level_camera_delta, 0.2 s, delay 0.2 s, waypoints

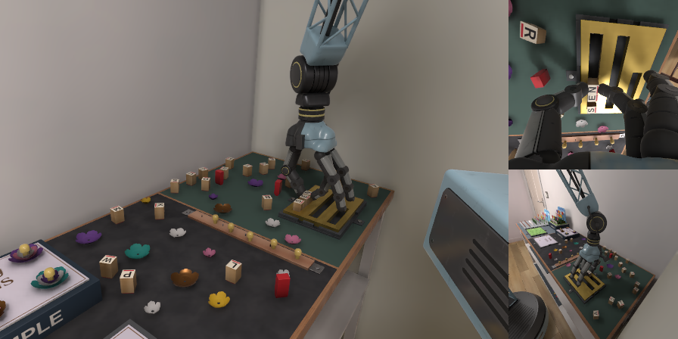R 157 348 749, 8 100 -5, 84 -9 -53, 13, tips 0 -19 175, 30 95 176, 0 17 177, -30 94 177. Base. Camera 394, 2 37 93, 100 -6 0

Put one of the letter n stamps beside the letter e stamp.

R492502488501500501487t500522490i500500500m500467483r500500500 B500500500
